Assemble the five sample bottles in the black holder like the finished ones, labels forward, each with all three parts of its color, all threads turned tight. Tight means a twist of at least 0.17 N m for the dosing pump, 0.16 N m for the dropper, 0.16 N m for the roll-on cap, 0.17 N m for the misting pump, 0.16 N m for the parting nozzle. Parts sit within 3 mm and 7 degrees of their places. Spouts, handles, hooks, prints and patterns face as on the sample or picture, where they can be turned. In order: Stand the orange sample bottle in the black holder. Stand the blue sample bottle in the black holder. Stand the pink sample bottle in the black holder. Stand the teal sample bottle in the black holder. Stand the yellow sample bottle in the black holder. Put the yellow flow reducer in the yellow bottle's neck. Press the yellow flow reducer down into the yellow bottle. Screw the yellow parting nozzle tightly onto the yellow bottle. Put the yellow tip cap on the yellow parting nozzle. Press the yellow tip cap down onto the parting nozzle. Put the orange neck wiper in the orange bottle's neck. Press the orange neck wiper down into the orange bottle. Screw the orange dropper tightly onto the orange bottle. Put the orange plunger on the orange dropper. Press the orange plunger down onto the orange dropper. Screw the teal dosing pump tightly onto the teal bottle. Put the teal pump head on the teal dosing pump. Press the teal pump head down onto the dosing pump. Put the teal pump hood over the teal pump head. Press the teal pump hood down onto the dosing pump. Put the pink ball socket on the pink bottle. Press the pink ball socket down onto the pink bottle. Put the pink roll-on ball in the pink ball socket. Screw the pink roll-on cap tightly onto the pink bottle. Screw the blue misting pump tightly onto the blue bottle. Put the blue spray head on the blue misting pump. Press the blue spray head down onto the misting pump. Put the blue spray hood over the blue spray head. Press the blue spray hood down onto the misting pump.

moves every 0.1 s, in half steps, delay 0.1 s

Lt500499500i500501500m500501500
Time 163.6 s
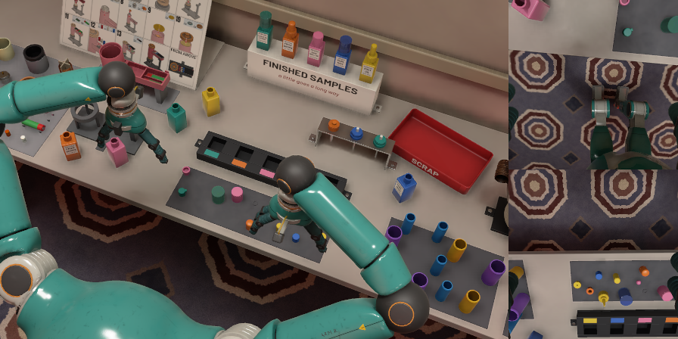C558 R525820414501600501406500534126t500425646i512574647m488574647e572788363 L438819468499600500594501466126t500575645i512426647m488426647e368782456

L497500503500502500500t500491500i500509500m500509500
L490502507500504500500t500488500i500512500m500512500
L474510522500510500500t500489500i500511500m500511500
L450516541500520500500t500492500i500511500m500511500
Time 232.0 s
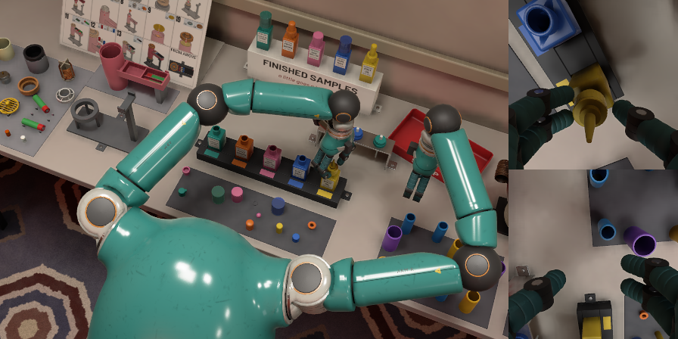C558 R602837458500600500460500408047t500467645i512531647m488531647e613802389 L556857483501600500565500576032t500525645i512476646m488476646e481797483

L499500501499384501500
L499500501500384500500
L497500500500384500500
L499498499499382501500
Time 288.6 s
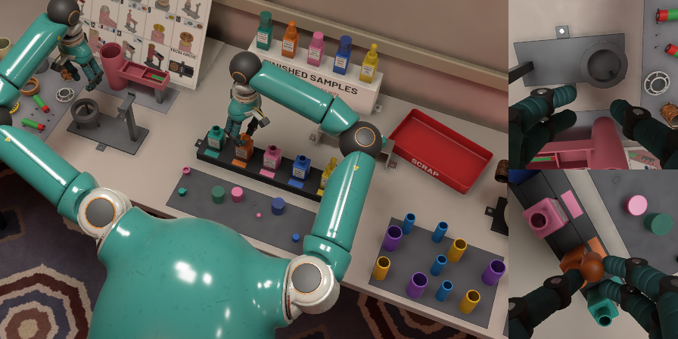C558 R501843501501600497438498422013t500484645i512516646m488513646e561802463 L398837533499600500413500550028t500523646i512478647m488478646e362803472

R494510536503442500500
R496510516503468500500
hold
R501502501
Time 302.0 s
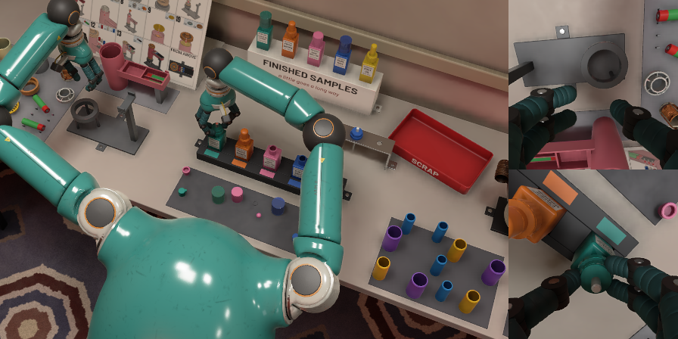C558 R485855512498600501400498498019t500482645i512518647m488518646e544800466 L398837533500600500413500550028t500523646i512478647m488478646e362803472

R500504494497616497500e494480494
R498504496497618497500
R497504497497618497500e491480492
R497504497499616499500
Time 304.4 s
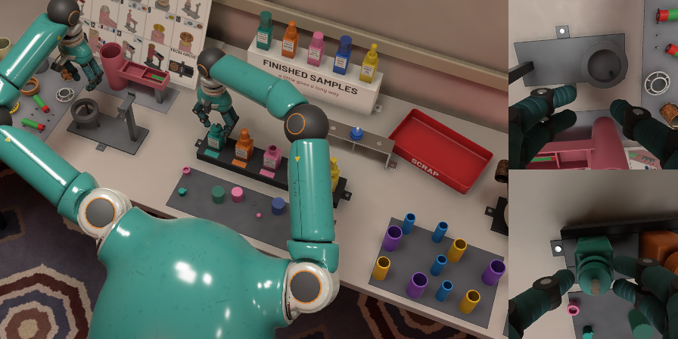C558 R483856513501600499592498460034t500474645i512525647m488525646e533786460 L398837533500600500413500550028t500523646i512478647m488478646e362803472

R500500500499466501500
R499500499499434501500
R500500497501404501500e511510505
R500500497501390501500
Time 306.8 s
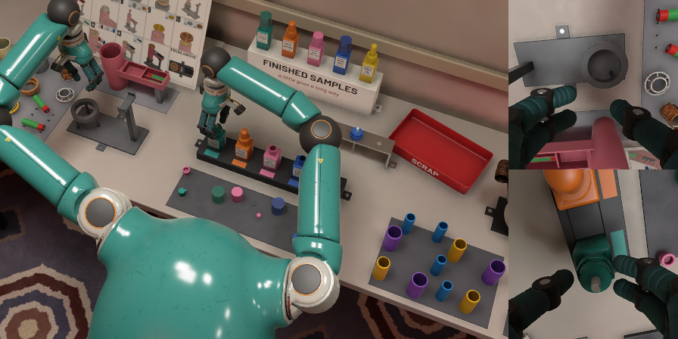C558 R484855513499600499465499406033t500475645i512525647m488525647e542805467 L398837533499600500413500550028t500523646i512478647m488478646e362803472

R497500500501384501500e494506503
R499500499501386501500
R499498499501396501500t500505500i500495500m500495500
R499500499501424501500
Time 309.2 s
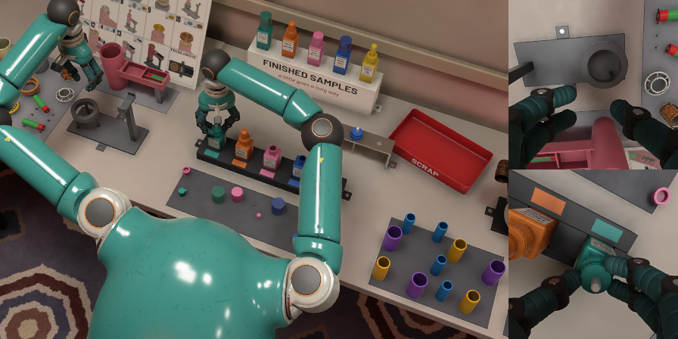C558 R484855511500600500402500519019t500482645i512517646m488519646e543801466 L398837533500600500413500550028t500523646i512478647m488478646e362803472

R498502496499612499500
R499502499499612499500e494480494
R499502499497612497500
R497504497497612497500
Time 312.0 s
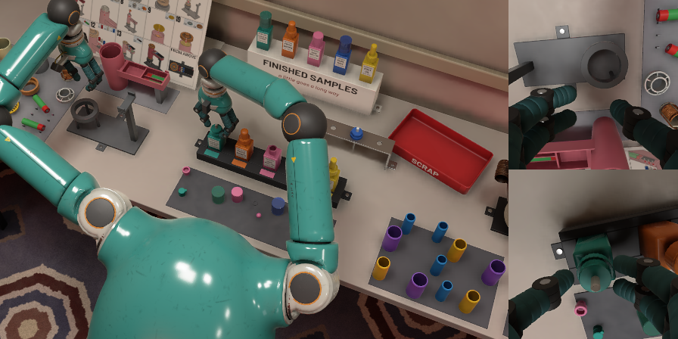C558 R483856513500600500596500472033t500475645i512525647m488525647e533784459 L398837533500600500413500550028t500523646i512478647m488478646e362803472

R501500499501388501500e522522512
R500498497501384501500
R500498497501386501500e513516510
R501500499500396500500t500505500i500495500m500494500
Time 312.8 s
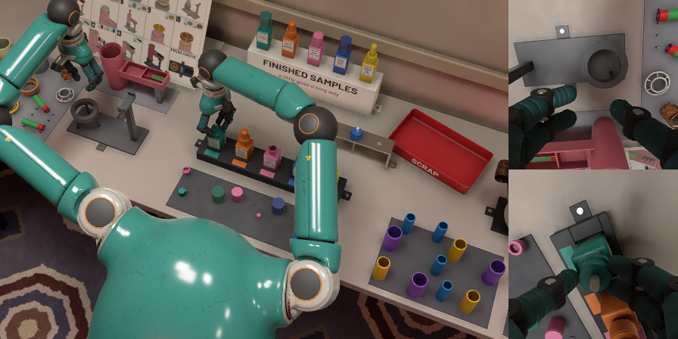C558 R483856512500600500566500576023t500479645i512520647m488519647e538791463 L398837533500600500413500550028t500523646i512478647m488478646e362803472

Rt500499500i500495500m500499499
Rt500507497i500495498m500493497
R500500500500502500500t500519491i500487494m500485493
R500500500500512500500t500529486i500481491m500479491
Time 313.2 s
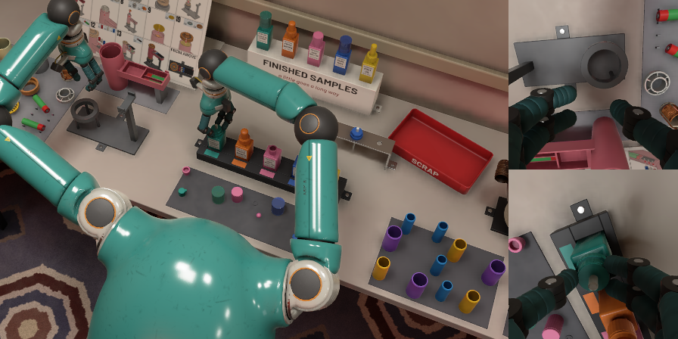C558 R484856512500600500566500576020t500480645i512517646m488517646e539791463 L398837533500600500413500550028t500523646i512478647m488478646e362803472

R499500501500528500500t500522490i500485494m500483494e496492496
R499500501500556500500i500484494
R499500501499580501500t500521491i500482493m500482493
R501502501497588500500t500521490m500481492e488484492
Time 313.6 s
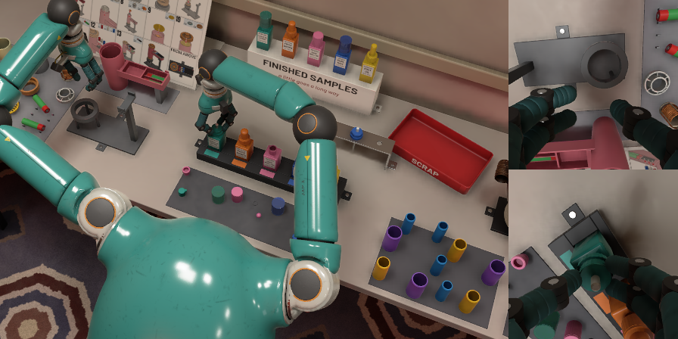C558 R483856512500600500589500545019t500482644i512518646m488518647e538789462 L398837533500600500413500550028t500523646i512478647m488478646e362803472

R501502501499584499500t500524488i500480491m500478490
R501502501499562499500t500527486i500478490m500476489
R501502501500538500500t500528485i500477489m500475488
R500502500500518500500i500478490m500474488
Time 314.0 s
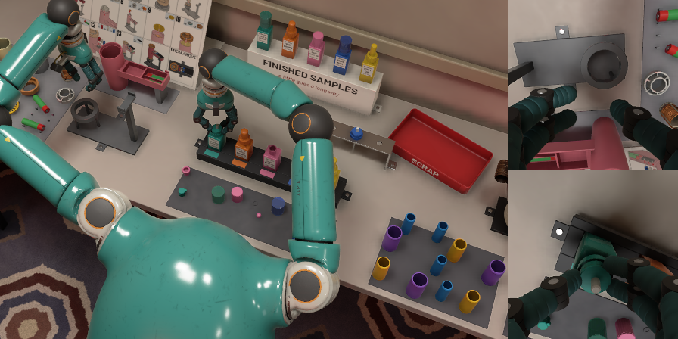C558 R484856513500600500600500501018t500482644i512516646m488518647e536787461 L398837533500600500413500550028t500523646i512478647m488478646e362803472

hold
hold
R500502497499508501500
R500502497499518501500
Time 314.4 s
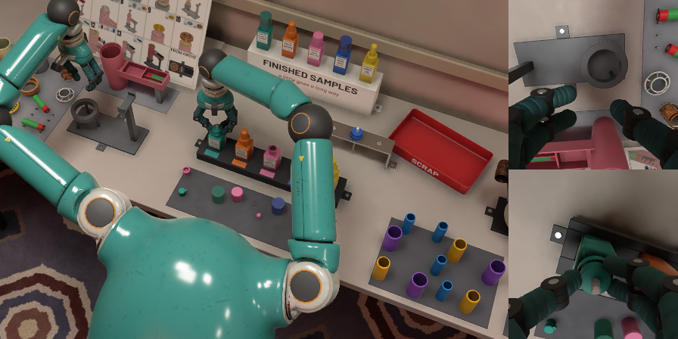C558 R484856513501600500600499497018t500482644i512516646m488518647e535787461 L398837533500600500413500550028t500523646i512478647m488478646e362803472

R500502497499532501500
R500502497499542501500
R500502497500536500500t500527486i500480491m500472487
R501504499499524499500
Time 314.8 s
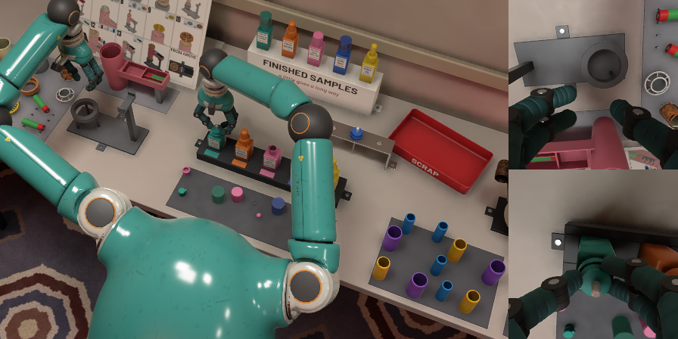C558 R484856513500600501596500473017t500483644i512514645m488519647e535786460 L398837533500600500413500550028t500523646i512478647m488478646e362803472

R500504497497512500500
R499504499499504501500i500484492m500471487
hold
hold
R499502499t500514495i500492497m500485495
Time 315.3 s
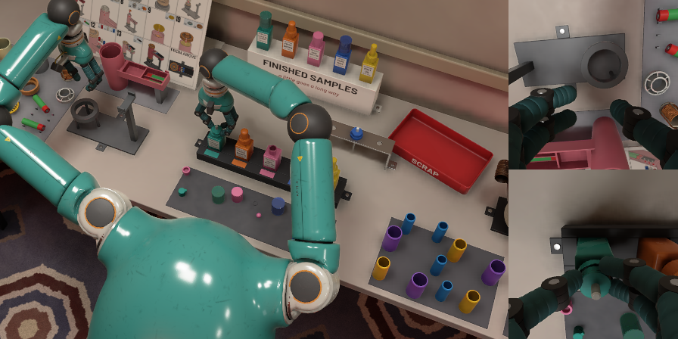C558 R484856513500600500595500467016t500483644i512513645m488519647e535786460 L398837533499600500413500550028t500523646i512478647m488478646e362803472

R499500499t500499500i500500501m500499500
Rt500498500i500502500m500501500
Rt500498500i500503500m500502500
Rt500497500i500505500m500503500
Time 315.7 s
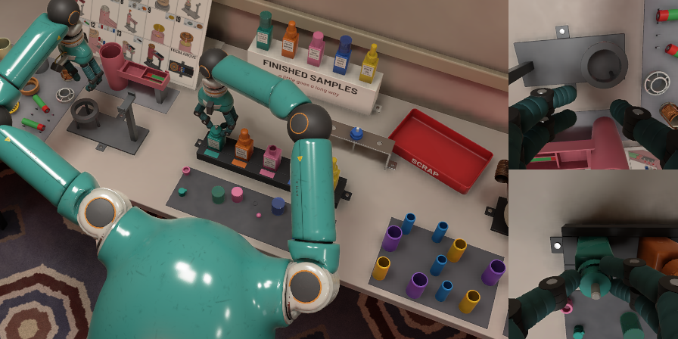C558 R484856513500600500595500468021t500480644i512514645m488521647e535786460 L398837533500600500413500550028t500523646i512478647m488478646e362803472

R500498500t500495500i500508500m500505499
R500488500t500494500i500508501m500504499e494490494
R500474500500498500500t500498501i500502501m500498499
R500458497500484500500t500506499i500495500m500492498
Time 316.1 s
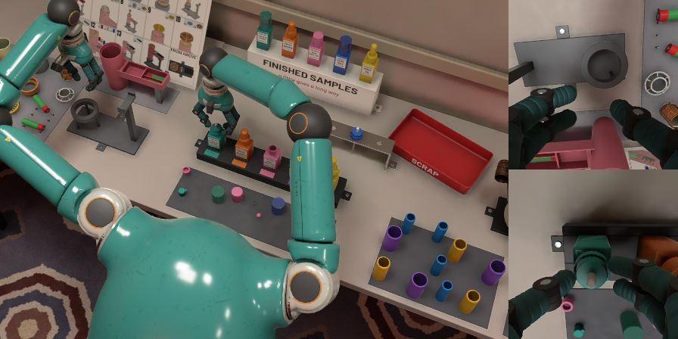C558 R484852513500600500595500469030t500475645i512521646m488524646e534784459 L398837533500600500413500550028t500523646i512478647m488478646e362803472

R498446493500464500500t500501501i500499501m500497500e510496498
R495460487501436501500t500505499i500497499m500496499e517506505
R494482480501414501500t500514495i500489497m500489497e524520512
R491494475501398501500t500503500i500498500m500498500e524522512
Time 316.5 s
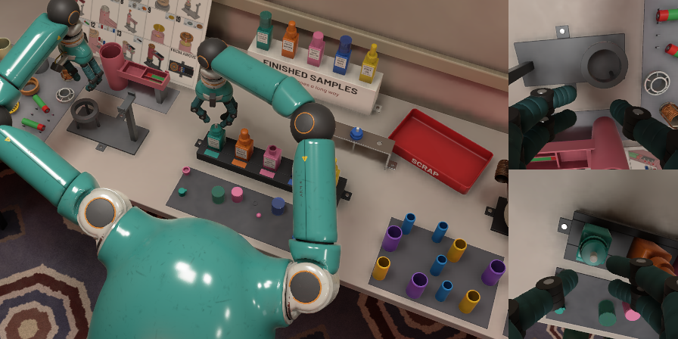C558 R483845510500600500599500512018t500482644i512517645m488518645e538785460 L398837533500600500413500550028t500523646i512478647m488478646e362803472

R488498472500392500500t500496502i500504502m500503502e514516508
R486500471500390500500i500508502m500506502e510510504
R484500471500390503500i500505501e509510505
R485500472500390503500e507512507
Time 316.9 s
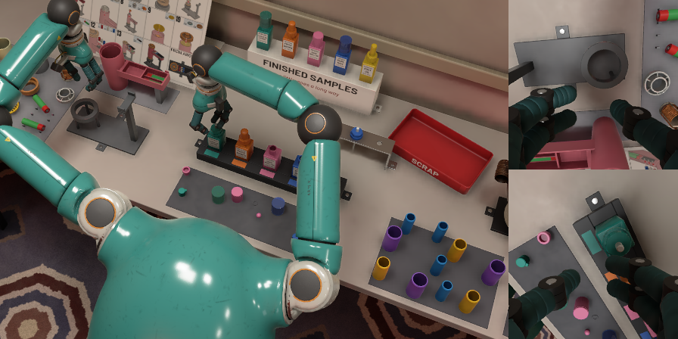C558 R480845504500600500560500580024t500479645i512520647m488520646e541788461 L398837533500600500413500550028t500523646i512478647m488478646e362803472

R484500474501390501500e504514507
R482502472501390501500e502514507
R479500472500390500500e496514507
R479500472500390500500e496516507
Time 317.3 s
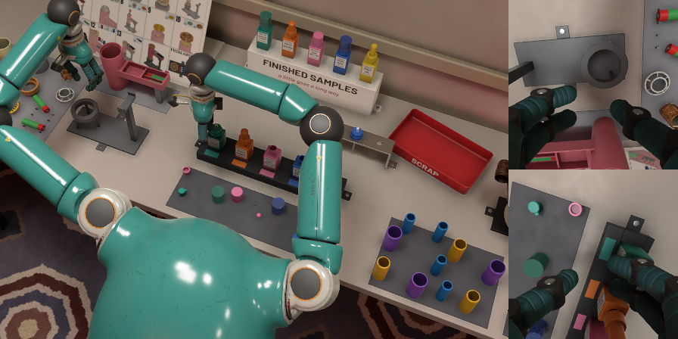C558 R475845497500600500471500596025t500478646i512520647m488520646e541791462 L398837533500600500413500550028t500523646i512478647m488478646e362803472

R478502471499390501500e495520509
R478506471499390501500e493518507
R475512471501390501500e492520509
R477522469501390501500e492528512
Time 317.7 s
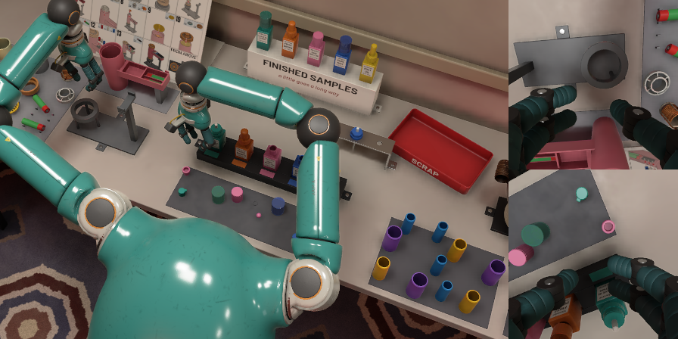C558 R470847491500600500410500544025t500478646i512520647m488520646e540795464 L398837533500600500413500550028t500523646i512478647m488478646e362803472

R477532469500390503500e492530512
R475544468499390501500e492536512
R475552465500392500500e485540513
R476560467501390501500e488544513
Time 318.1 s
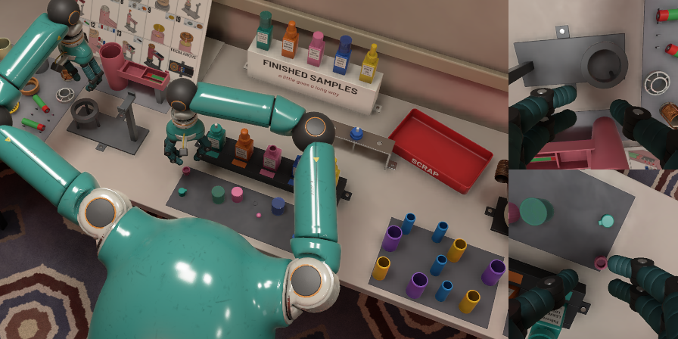C558 R465855485500600500403500474025t500478646i512520647m488520646e537803467 L398837533500600500413500550028t500523646i512478647m488478646e362803472

R478562468500392503500e492546512
R482562472500400503500e490544510
R487556476501416501500
R491540486500444500500
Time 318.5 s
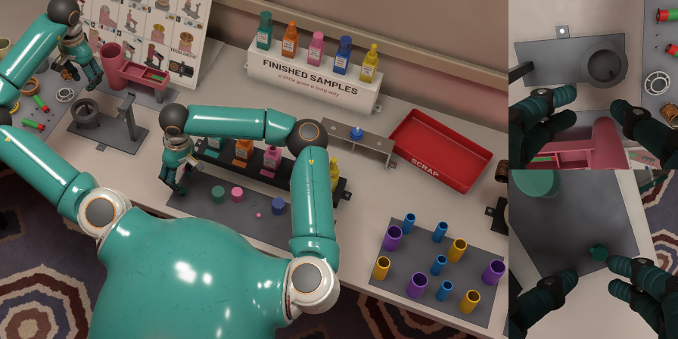C558 R461868479500600500446500416025t500478646i512520647m488520646e535812469 L398837533499600500413500550028t500523646i512478647m488478646e362803472

R496522493500470500500
R499510499500488500500
hold
hold
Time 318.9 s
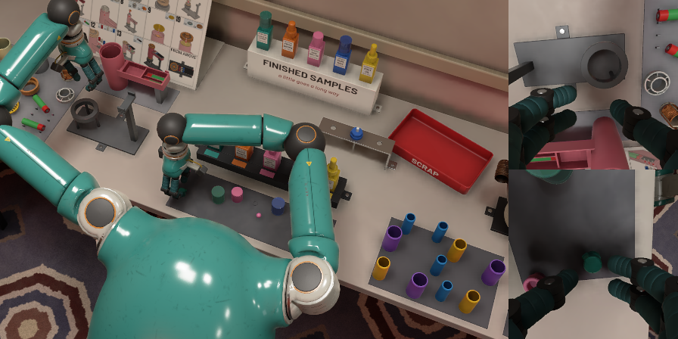C558 R461872478500600500458500409025t500478646i512520647m488520646e535814469 L398837533500600500413500550028t500523646i512478647m488478646e362803472

hold
R500504500
R499512501
R497522500
R497524500t500504500i500496500m500496500
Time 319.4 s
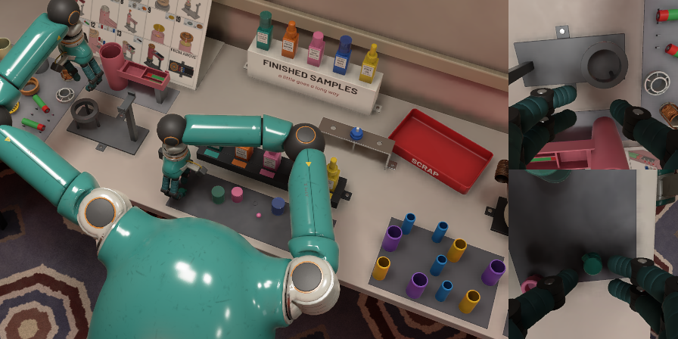C558 R461874478500600500458500409025t500478646i512520647m488520646e534816470 L398837533500600500413500550028t500523646i512478647m488478646e362803472

R497518500t500505500i500495500
R500510500t500505500i500495500m500496500
R500504500t500501500i500499500m500499500
R500502500t500503499i500498499m500497499
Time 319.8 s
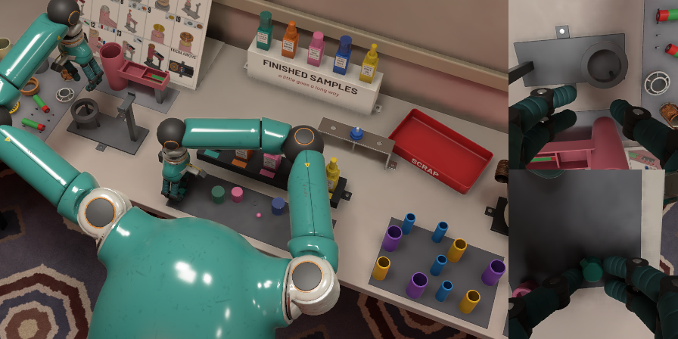C558 R460877478500600500458500409016t500483646i512516647m488516646e534817470 L398837533500600500413500550028t500523646i512478647m488478646e362803472

Rt500502500i500498500m500498500
Rt500503499
Ri500498499m500499500
Rt500503499i500497499m500499500
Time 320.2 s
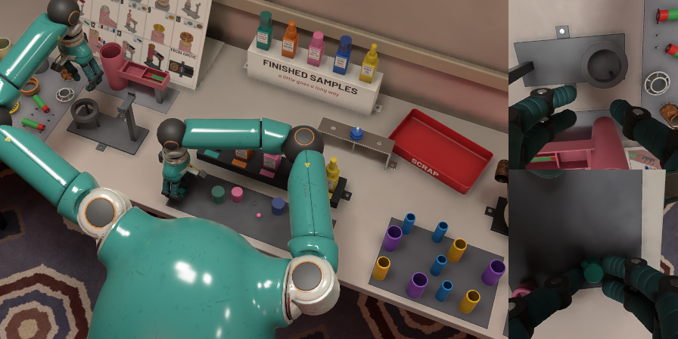C558 R460877478500600500458500409013t500485645i512515647m488515646e534818470 L398837533500600500413500550028t500523646i512478647m488478646e362803472

R500498500
R502490504500504500500
R504476507500514500500
R512448519500534500500
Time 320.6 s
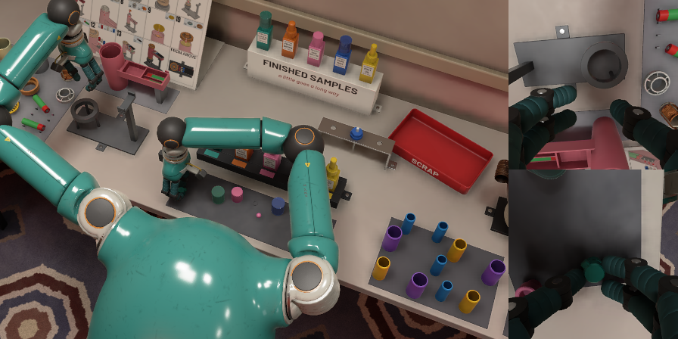C558 R461873479500600500451500413012t500485645i512515646m488514646e535816470 L398837533500600500413500550028t500523646i512478647m488478646e362803472

R521422533500558500500i500496499e513452493
R531408549499582499500e519440488
R538404558497598500500e522438485
R543408563497606500500
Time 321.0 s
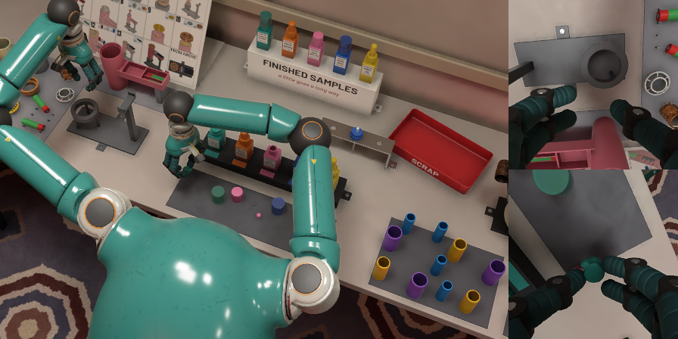C558 R468853490499600499409499460012t500485645i512515646m488514646e538805467 L398837533500600500413500550028t500523646i512478647m488478646e362803472

R546420565499608499500
R546452565499610499500
R544480564500608500500e513480493
R544494561501608499500e511484494
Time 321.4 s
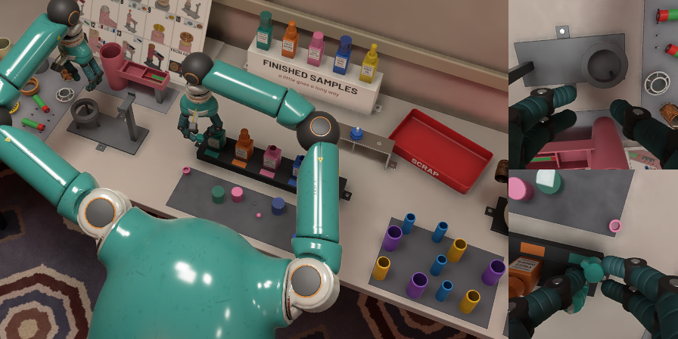C558 R478844504498600500408498539012t500485645i512515646m488514646e541798465 L398837533499600500413500550028t500523646i512478647m488478646e362803472

R541498556501604499500e506490497
R532504544500590500500e504496498
R524506533500572500500
R513508521501544499500
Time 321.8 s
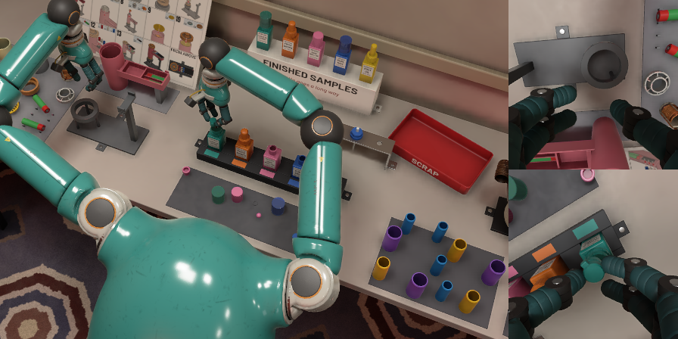C558 R484844512498600501444498583012t500485645i512515646m488514646e542797465 L398837533499600500413500550028t500523646i512478647m488478646e362803472

R507512510501522499500
hold
hold
hold
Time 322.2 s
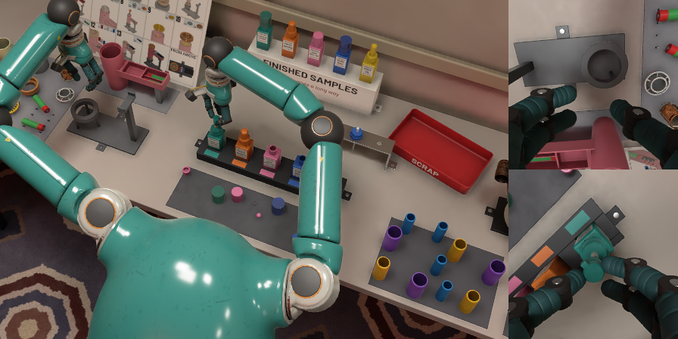C558 R485846513499600502452498588012t500485645i512515646m488514646e543797465 L398837533500600500413500550028t500523646i512478647m488478646e362803472

R499504501501500501500
R499508501
R499510499501500501500
R499510499503500503500
R500510500
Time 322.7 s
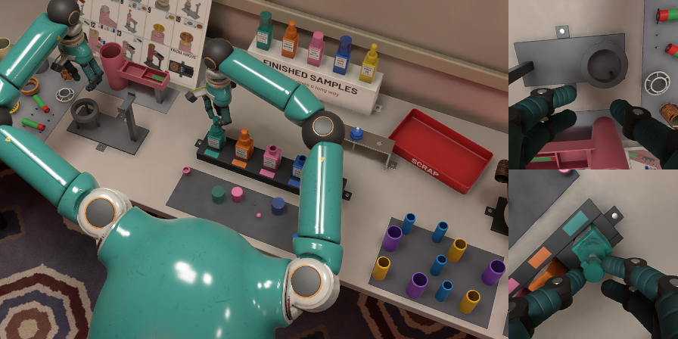C558 R485848513497600503452496588012t500485645i512515646m488514646e544798465 L398837533500600500413500550028t500523646i512478647m488478646e362803472

hold
hold
hold
Rt500501500i500498500
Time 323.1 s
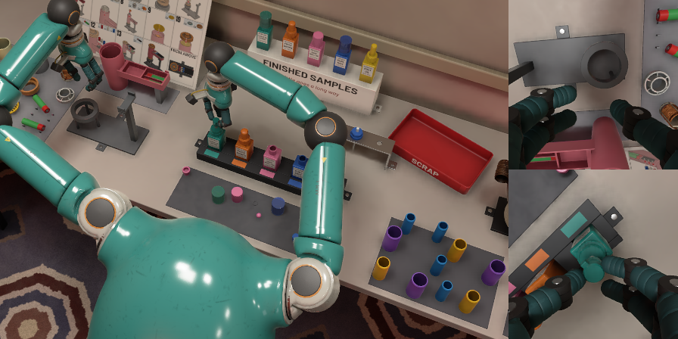C558 R485848513497600504452495588012t500485645i512515646m488514646e545799465 L398837533500600500413500550028t500523646i512478647m488478646e362803472

R500498500t500500501i500499500
Rt500498500i500502500m500502500
R497500500500502500500t500497500i500503500m500503500
R499502499499504499500t500496499i500504499m500505500
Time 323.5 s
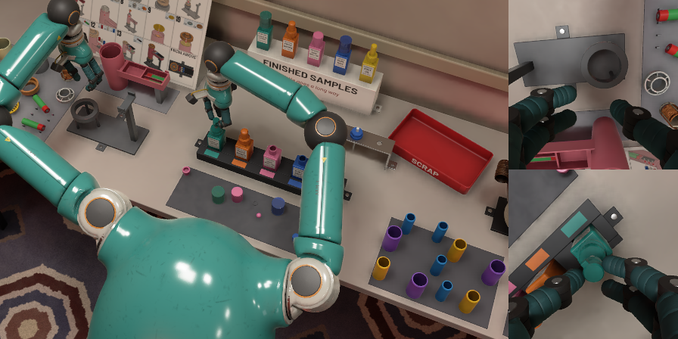C558 R485848513497600504453495588017t500483645i512517647m488516646e544798465 L398837533500600500413500550028t500523646i512478647m488478646e362803472

R500506500499510499500t500492500i500508500m500508500
R499522501499534499500t500484500i500515500m500516500
R497542500497558497500t500478500i500522500m500522500e493510504
R496562499494572497500t500474500i500526500m500527500e492516506
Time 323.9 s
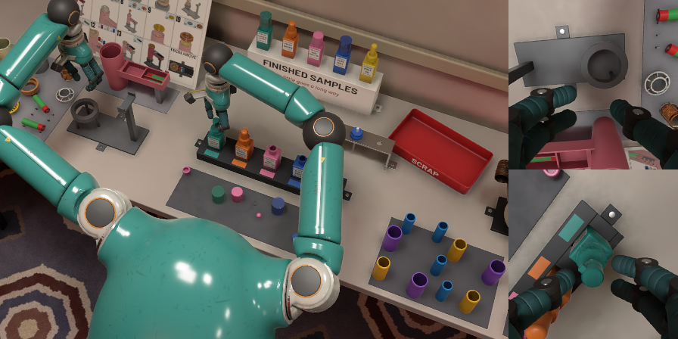C558 R485853513499600503476497597044t500468646i512530647m488530646e543800466 L398837533500600500413500550028t500523646i512478647m488478646e362803472

R496570499493570499500t500473500i500528500m500528500e492524509
R497570497496546499500t500478500i500523500m500524500
R499560499499522499500t500485500
R500542500i500507499
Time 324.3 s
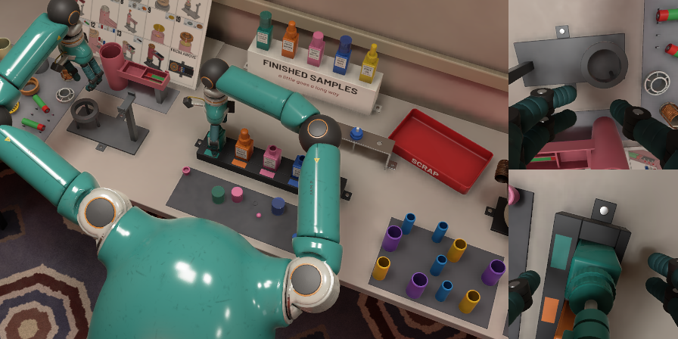C558 R484867513500600500511500599101t500440646i512559647m488559647e542805467 L398837533499600500413500550028t500523646i512478647m488478646e362803472

R500526500
R500518500
R499518499
R499520499
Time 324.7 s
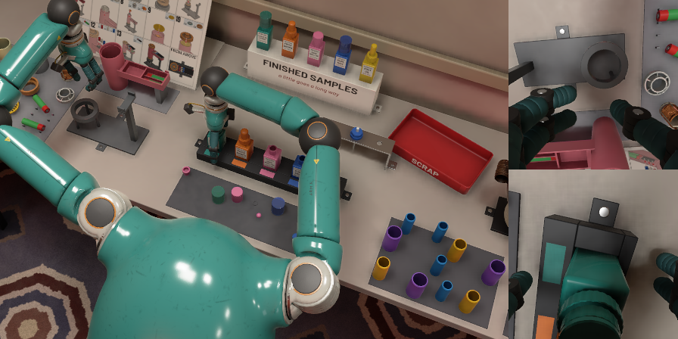C558 R484872513500600500512500599107t500438646i512561646m488561647e543808468 L398837533500600500413500550028t500523646i512478647m488478646e362803472

R501524499
R501528499500500500500
R500528500
R501530499
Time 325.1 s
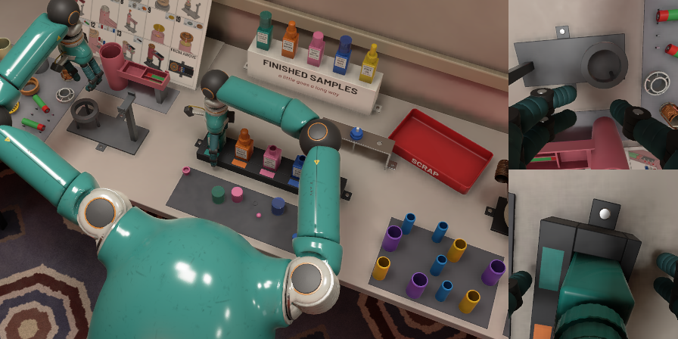C558 R484874513500600501512499599107t500437646i512561646m488561647e543809468 L398837532500600500413500550028t500523646i512478647m488478646e362803472

R501532499
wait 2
R503534497
R503536497
R503540497
hold
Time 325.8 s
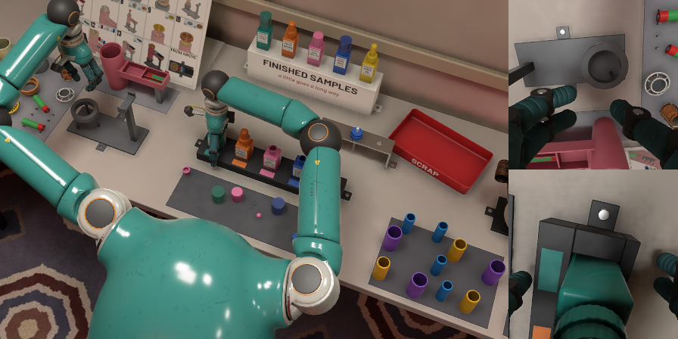C558 R483874513499600501512499599107t500437646i512561646m488561647e543810468 L398837532500600500413500550028t500523646i512478647m488478646e362803472

R503542497
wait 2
R503532497
R503518497e497502500
R501484499e494484497
R501446499t500505500i500495500m500496500e497466492
R500410500t500513500i500488500m500488500
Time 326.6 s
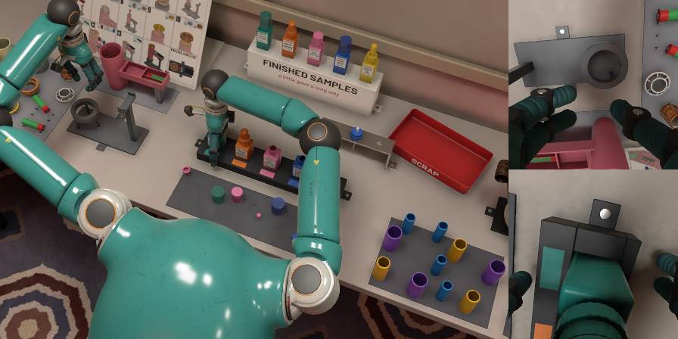C558 R484871513500600500512500599107t500437646i512561646m488561647e543806468 L398837533499600500413500550028t500523646i512478647m488478646e362803472

R501398496i500488500
R501398487i500488500m500488500
R502404474500502500500t500504499i500488500m500488500
R503422450500504500500t500503499i500488500m500488500e518446478
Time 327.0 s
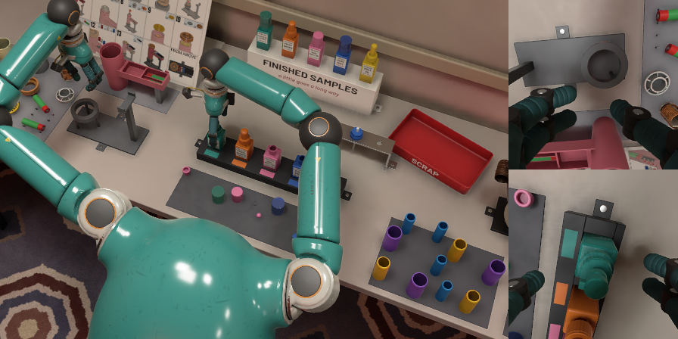C558 R484850511500600500512500599081t500450646i512548646m488548647e543796464 L398837533500600500413500550028t500523646i512478647m488478646e362803472

R504446429500506500500t500505500i500488500m500488500
R505492414499506499500t500508500i500488500m500488500
R507536405497508500500t500509500i500489500m500488500
R506570404497508500500t500509500i500495500m500495500e549506492
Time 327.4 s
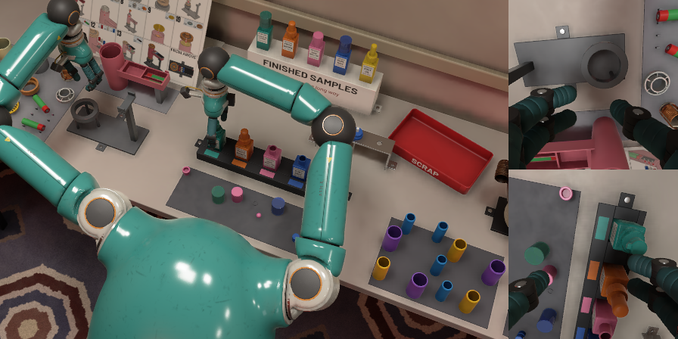C558 R485844492500600500517500598057t500458645i512532647m488532647e552790460 L398837533500600500413500550028t500523646i512478647m488478646e362803472

R505584408500508500500t500512500i500495500m500495500
R504586424t500508500i500499500m500499500
R504580443497504500500t500502499i500496499m500495499
R502556466t500503500i500499500m500499500
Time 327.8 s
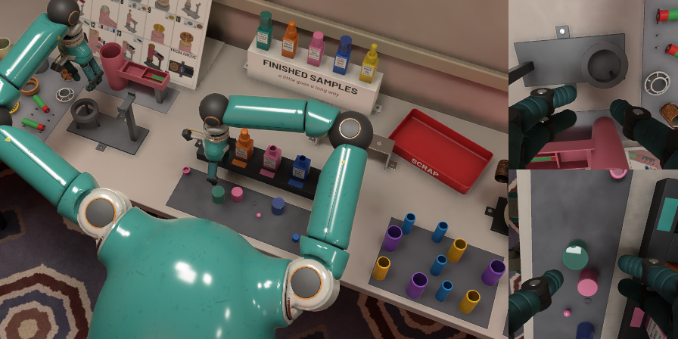C558 R485860477500600501521499598044t500467645i512529647m488529647e558793460 L398837533500600500413500550028t500523646i512478647m488478646e362803472

R500532483t500502500i500499500m500499500
R500514494t500504500i500499500m500499500
Rt500500501i500500501m500499500
Rt500503500i500497500m500497500
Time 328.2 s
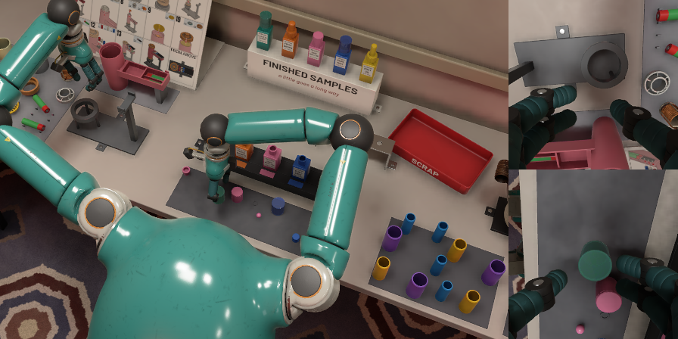C558 R486867473500600500522500598040t500470645i512527646m488527647e558795461 L398837533500600500413500550028t500523646i512478647m488478646e362803472

Rt500502500i500500501m500501500
R500500500i500501500m500501500
R500508500i500501500
R500516500
R499526501
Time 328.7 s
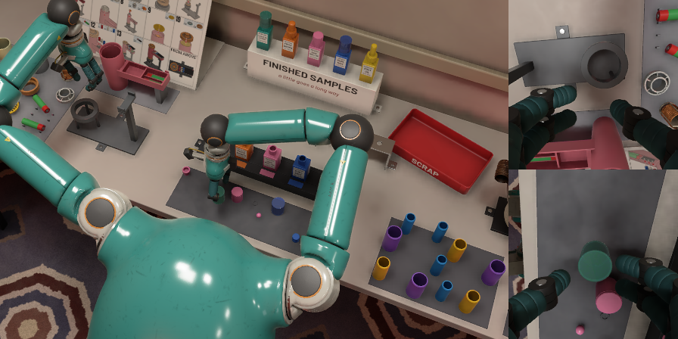C558 R486868474500600500522500598039t500471645i512527647m488527647e558796462 L398837533500600500413500550028t500523646i512478647m488478646e362803472

R499530501t500504500i500495500m500496500e496508504
R500524500t500505500m500495500
R500512500t500505500i500495500m500495500
Rt500505500i500494500m500495500
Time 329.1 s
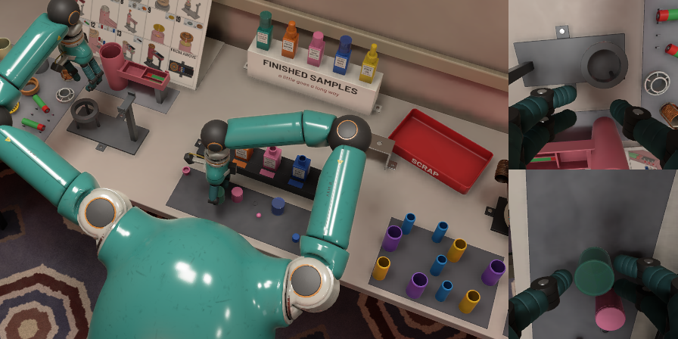C558 R485873474500600500522500598031t500475645i512523647m488524647e557798462 L398837533500600500413500550028t500523646i512478647m488478646e362803472

R500502500t500505500i500495500m500495500
Rt500499500i500499500m500495500
Rt500502499i500498499m500499499
R500500500t500505498i500495498m500497499
